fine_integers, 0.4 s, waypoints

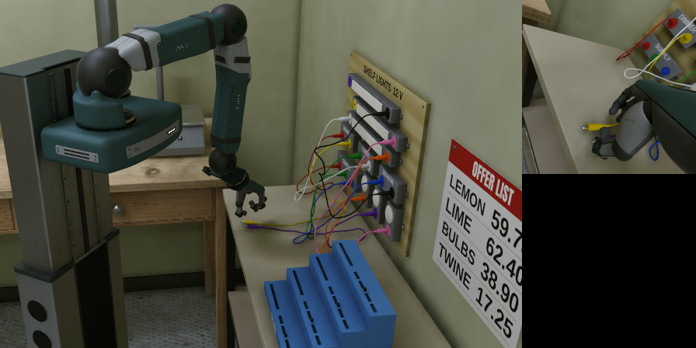R 227 399 34, -1 0 -100, 44 90 0, 16, tips 17 25 107, 17 68 108, 7 43 74. Base. Camera 879 -1002 854, -37 83 -41, 91 41 2
22705,39874,3375,-6994,-30493,-25,1552,1739,2535,10665,1711,6836,10802,662,4338,7442,0,0,0

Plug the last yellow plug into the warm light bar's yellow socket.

22515,39998,-187,-7013,-30475,10,1559,1681,2574,10640,1710,6851,10809,663,4339,7453,-3,0,1
